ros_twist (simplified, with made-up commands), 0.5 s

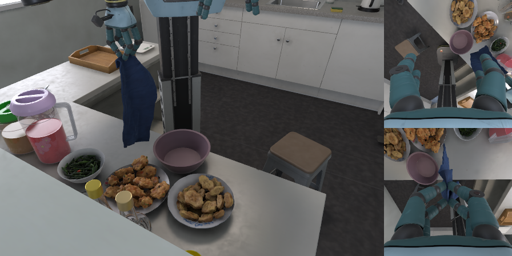R 342 -260 399, -2 2 -100, -71 -71 0, 0, tips 18 -9 131, 19 6 131, -19 7 129, -19 -8 129. L 495 -6 535, 0 0 -100, 0 -100 0, 112, tips 19 66 131, 19 -66 131, -19 -66 131, -19 66 131. Camera 1120 -270 678, -77 21 -60, 27 96 -1

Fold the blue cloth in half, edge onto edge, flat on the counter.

right_twist: {linear: {x: -0.001, y: 0.000, z: 0.000}, angular: {x: 0.00, y: 0.00, z: 0.00}}
right_gripper: {position: 0.000}
right_thumb: {thumb_x: 0.000, thumb_y: 0.000, thumb_z: 0.000}
right_index: {index_x: 0.000, index_y: 0.000, index_z: 0.000}
right_middle: {middle_x: 0.000, middle_y: 0.000, middle_z: 0.000}
right_ring: {ring_x: 0.000, ring_y: 0.000, ring_z: 0.000}
left_twist: {linear: {x: 0.000, y: 0.000, z: 0.000}, angular: {x: 0.00, y: 0.00, z: 0.00}}
left_gripper: {position: 0.112}
left_thumb: {thumb_x: 0.000, thumb_y: 0.000, thumb_z: 0.000}
left_index: {index_x: 0.000, index_y: 0.000, index_z: 0.000}
left_middle: {middle_x: 0.000, middle_y: 0.000, middle_z: 0.000}
left_ring: {ring_x: 0.000, ring_y: 0.000, ring_z: 0.000}
